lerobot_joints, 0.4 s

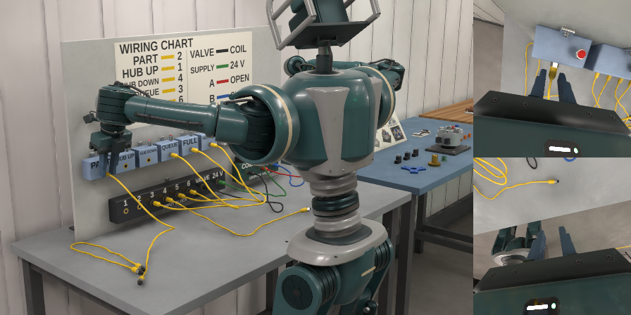R joints 104 75 -93 125 -69 106 -128, 299 -308 277, -26 0 -97, 1 -100 0, 28. L joints 102 42 -109 84 -90 70 -137, 583 250 218, 26 1 -97, 1 -100 0, 24. Torso joints 494. Base. Camera -870 1281 723, 66 -71 -26, -73 -68 -1
{"right_j1.pos": 103.8, "right_j2.pos": 75.0, "right_j3.pos": -93.1, "right_j4.pos": 124.8, "right_j5.pos": -69.4, "right_j6.pos": 105.9, "right_j7.pos": -128.1, "right_grip.pos": 25, "left_j1.pos": 102.2, "left_j2.pos": 42.2, "left_j3.pos": -108.7, "left_j4.pos": 84.3, "left_j5.pos": -90.3, "left_j6.pos": 69.6, "left_j7.pos": -136.7, "left_grip.pos": 21, "t1.pos": 494.1, "forward.pos": 0.0, "left.pos": 0.0, "turn_left.pos": 0.0}

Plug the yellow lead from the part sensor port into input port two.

{"right_j1.pos": 103.9, "right_j2.pos": 75.0, "right_j3.pos": -93.0, "right_j4.pos": 124.8, "right_j5.pos": -69.3, "right_j6.pos": 106.0, "right_j7.pos": -128.0, "right_grip.pos": 25, "left_j1.pos": 109.6, "left_j2.pos": 51.2, "left_j3.pos": -110.5, "left_j4.pos": 102.4, "left_j5.pos": -93.6, "left_j6.pos": 78.2, "left_j7.pos": -106.0, "left_grip.pos": 26, "t1.pos": 493.3, "forward.pos": 0.1, "left.pos": 0.0, "turn_left.pos": 0.0}
